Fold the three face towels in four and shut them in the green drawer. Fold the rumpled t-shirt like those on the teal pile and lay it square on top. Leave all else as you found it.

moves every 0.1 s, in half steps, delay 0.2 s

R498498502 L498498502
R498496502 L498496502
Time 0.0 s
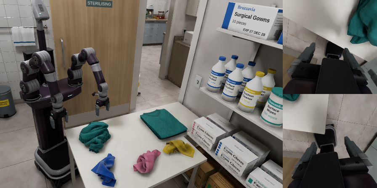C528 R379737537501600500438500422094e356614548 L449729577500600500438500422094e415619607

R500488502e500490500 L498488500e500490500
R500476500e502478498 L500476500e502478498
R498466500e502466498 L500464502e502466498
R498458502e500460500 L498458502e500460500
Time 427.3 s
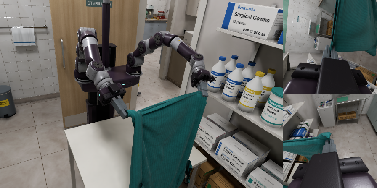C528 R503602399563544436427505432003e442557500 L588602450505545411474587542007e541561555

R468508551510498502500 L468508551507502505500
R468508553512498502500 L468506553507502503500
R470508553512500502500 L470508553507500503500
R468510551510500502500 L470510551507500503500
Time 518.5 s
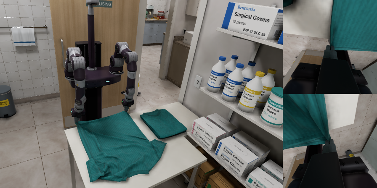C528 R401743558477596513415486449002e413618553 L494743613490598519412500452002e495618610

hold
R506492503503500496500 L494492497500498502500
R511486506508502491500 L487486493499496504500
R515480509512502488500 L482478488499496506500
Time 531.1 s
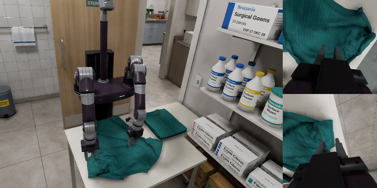C528 R455727453501600498407500464036e442611489 L511727487486598487415481450030e511617538

R498538489498504500500 L470538474495500503500
R498536491498504500500 L474538477495500503500
R498538489 L474538477495500503500
R498536489498502500500 L474536477495500503500
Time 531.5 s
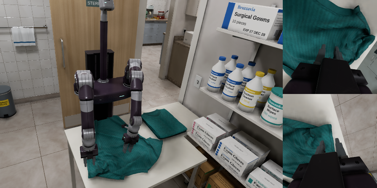C528 R454736450501600498406500466036e442619485 L504736481484598485416478450030e508627534

R500528492498504500500 L479528482
R499518496 L486520489498500502500
R500506500 L493508495
R500500502498500500500
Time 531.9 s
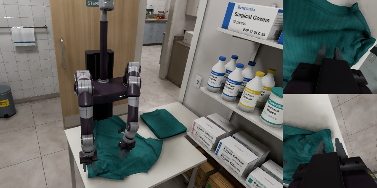C528 R453743448501600497405500468036e442625483 L500743476482597484416476451030e506635532

hold
hold
R502496502
hold
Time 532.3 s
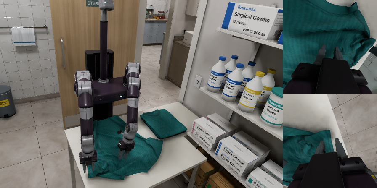C528 R453743447501600497405500468036e442626483 L499743476482597483416476451030e506635532

R504496503 L504498503
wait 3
R500500502
R500504502
R500506502
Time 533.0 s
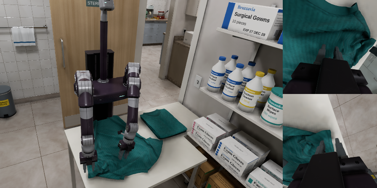C528 R454743447501600497405500468036e442626483 L500743476482597483416476451030e506635532

R502508502
R502508502
R500508502
R500508502
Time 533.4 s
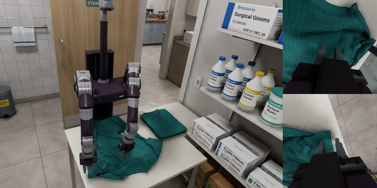C528 R454745447501600497405500468036e442628483 L500743476482597483416476451030e506635532

R500508502
R500508502
R500508502
R500508502
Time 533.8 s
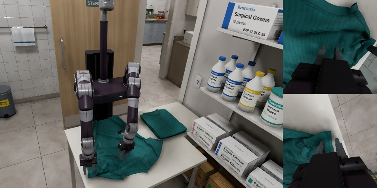C528 R453747447501600497405500468036e442630482 L500743476482597483416476451030e506635532

R500508500
R500508500
R500508502
R499498504
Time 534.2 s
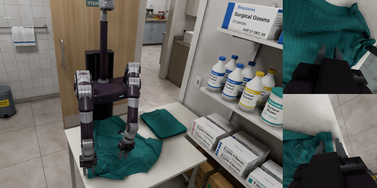C528 R453749447501600497405500468036e442632482 L500743476482597483416476451030e506635532

hold
R500500502
hold
hold
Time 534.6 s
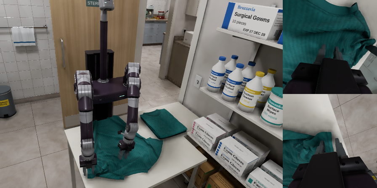C528 R453749447502600497405500468036e442631482 L500743476482597483416476451030e506635532

hold
R502498502500500500464
hold
hold
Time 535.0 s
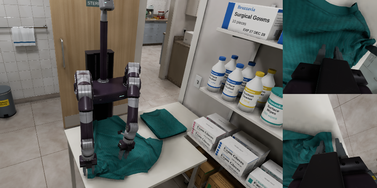C528 R453749447501600497405500468036e442631482 L500743476482597483416476451030e506635532

R500500502
hold
hold
R499500504
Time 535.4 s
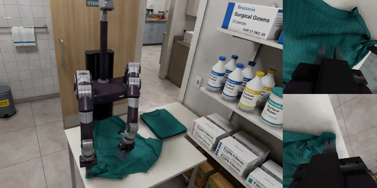C528 R453749447502600497405501468002e442631482 L500743476482597483416476451030e506635532

hold
R500502502
hold
R500500502
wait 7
R499502504
hold
hold
hold
L500500502
L500504502
L500508502
L502508502
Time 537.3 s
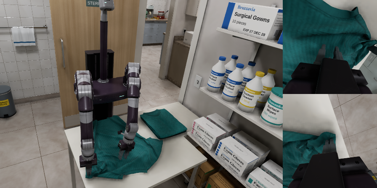C528 R453749447502600497405501468002e442631482 L500744476482597483416476451030e506636531

L502508502
L500508502
L500508502
L500510502
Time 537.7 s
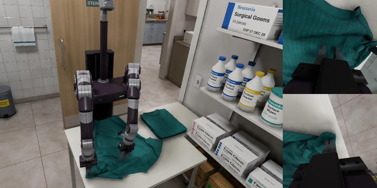C528 R454749447502600497405501468002e442631482 L500746476482597483416476451030e506638531

L502510502
L502508502
R500500502500500502500 L500508500
L500508502
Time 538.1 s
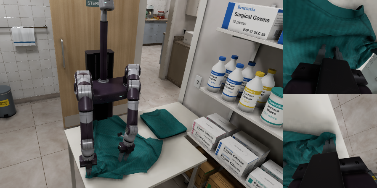C528 R454749447502600497405501468002e442631482 L500748476482597483416476451030e506640531

R500498502500500500500 L501498504
hold
hold
L500498502
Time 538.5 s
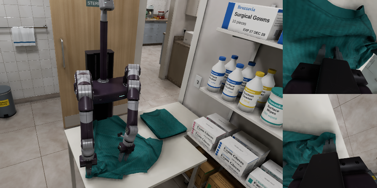C528 R453749447501600497405500468002e442631482 L500748476482597483416476451030e506640531

hold
hold
L500500502
hold
L500502502
hold
L500502502
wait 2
R496494497500502500500 L500504502
R493488495
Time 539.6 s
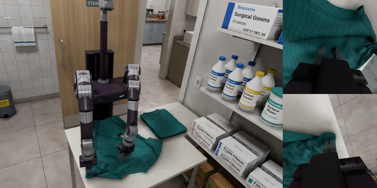C528 R453749447502600497405500468002e442631482 L500748476482597483416476451030e506640531

R491484492500502500500
R491484492500504500500
R491484492
R491484492500504502500
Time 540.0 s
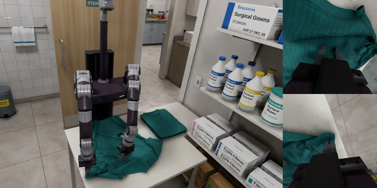C528 R452747446502600497405501470002e440630482 L500749476482597484416476451030e506640531

hold
hold
R500498502
hold
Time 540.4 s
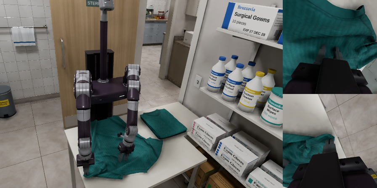C528 R450745444501600497404500472002e440629482 L500749476482597484416476451030e506640531

hold
R502498502
hold
hold
R500500502
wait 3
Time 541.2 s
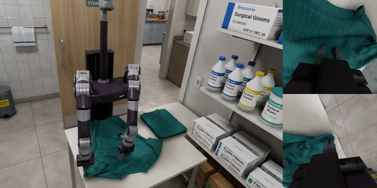C528 R450745444501600497404500472002e439629482 L500749476482597484416476451030e506640531

R500498500
R496498497
R493498495498500502500
R491496492
R491496492
R491498494498502502500
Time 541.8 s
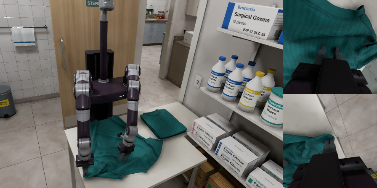C528 R449745443500600496404499472002e439629481 L500749476482597484416476451030e506640531

R491498494
R493498495500500502500
R493498495500500502500
R491498494
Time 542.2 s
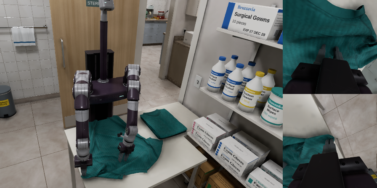C528 R447745441500600495404498472002e438630481 L500749476482597484416476451030e506640531

R491498492498500502500
R493498493497500504500
R493496495
R491496494500502502500
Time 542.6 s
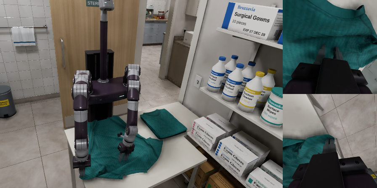C528 R445745439499600495404497472002e437630481 L500749476482597484416476451030e506640531

R491498494500502502500
R491500494
R493498495498500502500
R493496495
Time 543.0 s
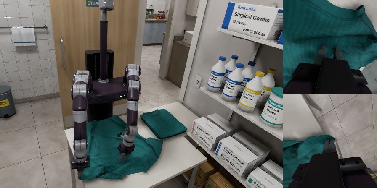C528 R444745438497600495404496473002e436631480 L500749476482597484416476451030e506640531

R493496495498502502500
R491498492
R491498492497500504500
R493498495
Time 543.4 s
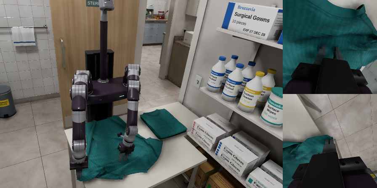C528 R442745436496600493404495474002e435631480 L500749476482597484416476451030e506640531

R493498495
R491498492500502502500
R491496492
R491496494498500502500
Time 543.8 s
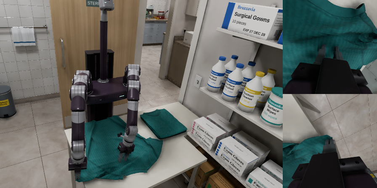C528 R440745434495600493404493474002e434632480 L500749476482597483416476451030e506640531

R502498502500500500500
R505498505500500502500
hold
R500498502
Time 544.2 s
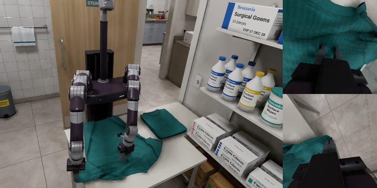C528 R439745434495600493404493474002e434632480 L500749476482597483416476451030e506640531

hold
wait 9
R502496502 L501496504500500500506
R505492505498500500500 L503486507
R509488506498498500500 L503474505
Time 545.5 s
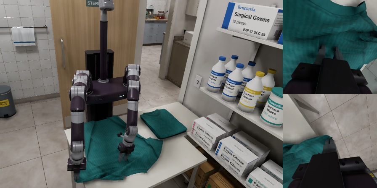C528 R439745434494600492404492474002e434632480 L500748476482597484416476451030e506640531

R511484508 L505464505498500502500
R510484510500498498500 L506462509
R512484510500498498500 L508464510
R517480509498496498500 L514464515502504498500
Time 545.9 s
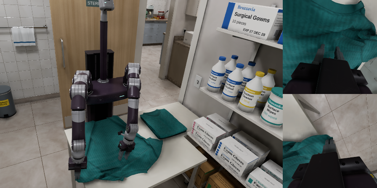C528 R441742435494599491404492473002e435629481 L501743476482597483416475451036e507633532

R520478512500496498500 L523462521503508494500
R524472515500496498500 L534460527503510494500
R527470519500496498500 L542460534503512494500
R529468520500496498500 L549462540503512493500
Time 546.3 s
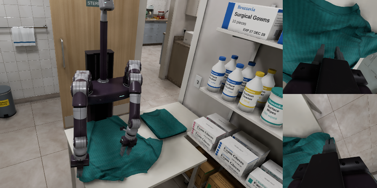C528 R445738436497600491405494470002e437624482 L504735480483597484414478454036e509625535

R531468520501496496500 L553466543503512493500
R533468520501496496500 L551472540503512493500
R535468521500494498500 L550476538505512493500
R536466523500494498500 L551478540505514493500
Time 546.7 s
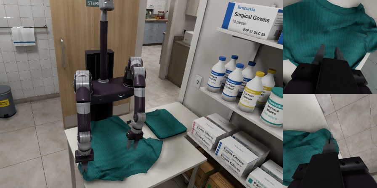C528 R451732440499600491406496467002e440618485 L515727487487598487409483461036e514617539

R540464524501492496500 L551480540503514494500
R542466526501492496500 L551484540503514494500
R546470527500492498500 L551486542505514493500
R548478527500494498500 L551492542505514493500
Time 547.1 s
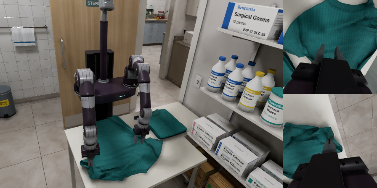C528 R458726444501600491407498463002e443612489 L525723495490599491406487469036e518613543

R547484529500494498500 L551494540503516493500
R549490530500492498500 L553498543503516493500
R553492532500490498500 L555498543505516495500
R556494535498490498500 L553498543505516495500
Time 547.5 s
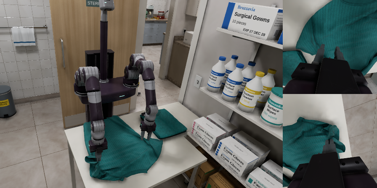C528 R469721450503600491409499459002e448608493 L536722503494600495402493480036e523610547

R557496533498492500500 L551498540503516494500
R553496532498492500500 L548500537503518494500
R551498530498492498500 L544500535505516495500
R550502528500492498500 L539500532503514496500
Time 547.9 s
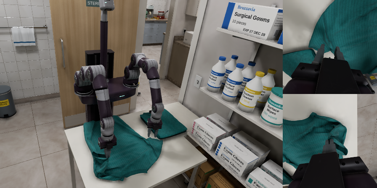C528 R482720458504599491412499452002e458607499 L549722513497600498400497494036e531609551

R548508527500490498500 L535504529500514498500
R546516527498490498500 L533508529500514498500
R544524527498492500500 L533512529500512498500
R542526524498492500500 L528514524500512500500
